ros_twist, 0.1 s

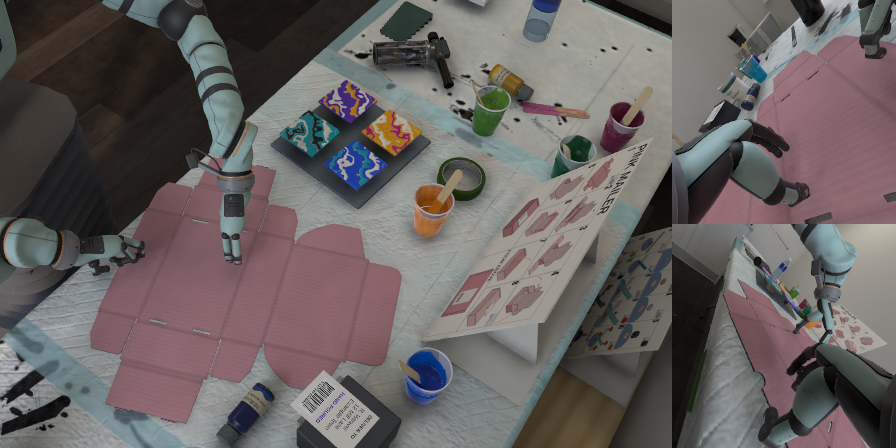R 332 -91 13, 20 12 -97, 82 52 24, 30, tips 13 9 93, 13 67 91, 5 36 62. L 507 0 28, 0 0 -100, -34 94 0, 46, tips 13 -11 104, 18 -70 106, 3 -71 105. Base. Camera 818 -623 1089, -11 56 -82, 96 26 5

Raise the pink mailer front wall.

right_twist: {linear: {x: 0.000, y: 0.000, z: 0.000}, angular: {x: 0.00, y: 0.00, z: 0.00}}
right_gripper: {position: 0.030}
right_thumb: {thumb_x: 0.001, thumb_y: 0.014, thumb_z: -0.007}
right_index: {index_x: 0.000, index_y: 0.000, index_z: 0.000}
right_middle: {middle_x: 0.000, middle_y: 0.000, middle_z: 0.000}
left_twist: {linear: {x: -0.001, y: 0.000, z: -0.062}, angular: {x: 0.01, y: -0.03, z: -0.04}}
left_gripper: {position: 0.050}
left_thumb: {thumb_x: 0.000, thumb_y: 0.000, thumb_z: 0.000}
left_index: {index_x: 0.000, index_y: 0.000, index_z: 0.000}
left_middle: {middle_x: 0.000, middle_y: 0.000, middle_z: 0.000}
cmd_vel: {linear: {x: 0.000, y: 0.000}, angular: {z: 0.00}}
